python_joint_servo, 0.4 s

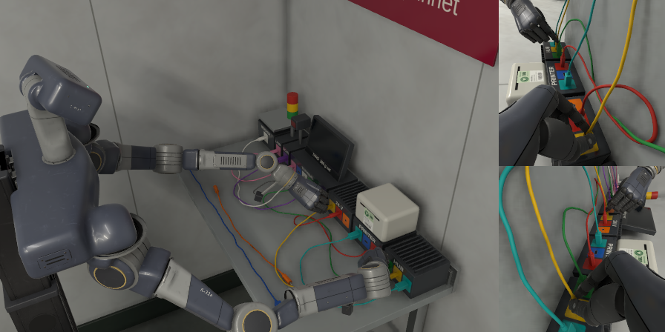R joints 35 62 -57 36 99 -55 -129, 716 -271 49, 71 -1 -71, 2 100 0, 0, tips 18 36 125, 17 52 126, 7 44 69, -10 41 61, -21 40 55. L joints 16 62 -68 44 89 -35 -100, 724 49 48, 71 0 -71, -1 100 -1, 0, tips 18 -35 125, 17 -52 125, 7 -44 69, -10 -41 61, -21 -40 55. Torso joints 569. Base. Camera 15 -1003 1091, 33 75 -57, 90 -43 -5
right.servo_j([0.604, 1.082, -0.995, 0.628, 1.732, -0.960, -2.245])
right.gripper.move(0.000)
right.move_thumb(0.018, 0.036, 0.125)
right.move_index(0.017, 0.052, 0.126)
right.move_middle(0.007, 0.044, 0.069)
right.move_ring(-0.010, 0.041, 0.061)
right.move_little(-0.021, 0.040, 0.055)
left.servo_j([0.280, 1.083, -1.184, 0.762, 1.556, -0.611, -1.747])
left.gripper.move(0.000)
left.move_thumb(0.018, -0.035, 0.125)
left.move_index(0.017, -0.052, 0.125)
left.move_middle(0.007, -0.044, 0.069)
left.move_ring(-0.010, -0.041, 0.061)
left.move_little(-0.021, -0.040, 0.055)
torso.move(0.569)
base.move(0.000, 0.000, 0.000)

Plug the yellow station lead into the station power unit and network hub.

right.servo_j([0.653, 1.051, -1.009, 0.720, 1.697, -0.942, -2.204])
right.move_thumb(0.015, 0.043, 0.123)
right.move_index(0.017, 0.048, 0.124)
right.move_middle(0.007, 0.044, 0.070)
right.move_little(-0.021, 0.040, 0.056)
left.servo_j([0.320, 1.067, -1.214, 0.838, 1.490, -0.580, -1.672])
left.move_thumb(0.015, -0.041, 0.123)
left.move_index(0.017, -0.049, 0.124)
base.move(0.001, 0.000, 0.001)
